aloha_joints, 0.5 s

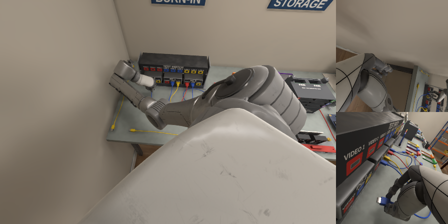R joints 34 4 10 56 -31 -113 141, 592 -411 56, 10 -16 -98, -81 -58 2, 3, tips 16 36 134, 23 62 136, 7 49 67, -11 47 60. L joints -34 56 -51 109 27 28 119, 206 228 51, 33 -93 15, -67 -11 74, 104, tips 9 10 133, 25 -112 135, 6 -113 135, -11 -113 131. Torso joints 911. Base. Head -47 59. Camera 100 -48 751, 36 -38 -85, -73 -69 0
[-0.593, 0.970, -0.886, 1.900, 0.472, 0.490, 2.072, 1.00, 0.009, 0.010, 0.133, 0.025, -0.112, 0.135, 0.006, -0.113, 0.135, -0.011, -0.113, 0.131, 0.599, 0.064, 0.168, 0.972, -0.544, -1.971, 2.463, 0.03, 0.016, 0.036, 0.134, 0.023, 0.062, 0.136, 0.007, 0.049, 0.067, -0.011, 0.047, 0.060, 0.911, 0.000, 0.000, 0.000, -0.814, 1.022]

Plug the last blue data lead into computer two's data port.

[-0.592, 0.970, -0.886, 1.900, 0.472, 0.490, 2.072, 1.00, 0.009, 0.010, 0.133, 0.025, -0.112, 0.135, 0.006, -0.113, 0.135, -0.011, -0.113, 0.131, 0.651, 0.010, 0.308, 0.917, -0.616, -2.013, 2.567, 0.00, 0.019, 0.057, 0.126, 0.021, 0.040, 0.127, 0.007, 0.049, 0.068, -0.011, 0.047, 0.060, 0.912, 0.000, 0.000, 0.000, -0.814, 1.022]
